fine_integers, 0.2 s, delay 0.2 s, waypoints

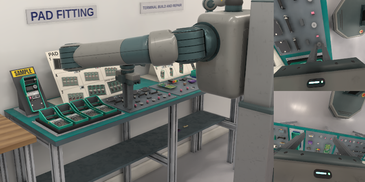R 438 -415 214, 0 0 -100, 0 100 0, 128. L 520 100 21, 0 0 -100, -100 6 0, 19. Base. Camera -617 1140 572, 69 -66 -30, -70 -72 -1
43758,-41450,21397,0,-31395,-33,12800,52019,10046,2126,-21492,22899,-4,1897,0,0,0

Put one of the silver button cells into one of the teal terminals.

43758,-41455,21400,-1,-31407,-17,12800,53082,10825,3847,-21524,22866,72,1509,33,38,-10
